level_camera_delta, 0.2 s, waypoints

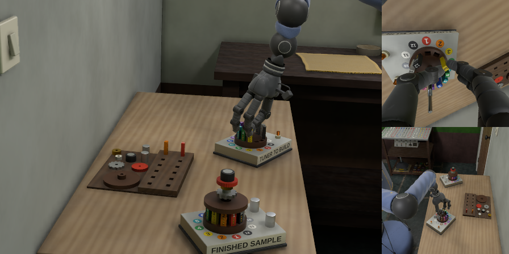R 193 619 1757, -30 95 1, -66 -20 -72, 15, tips 0 -13 176, 15 11 178, -15 39 178. Base. Camera 718, 1 33 94, 100 -4 0

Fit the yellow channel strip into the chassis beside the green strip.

R500500500500500500504t500496501i500503499m500500500 B500500500
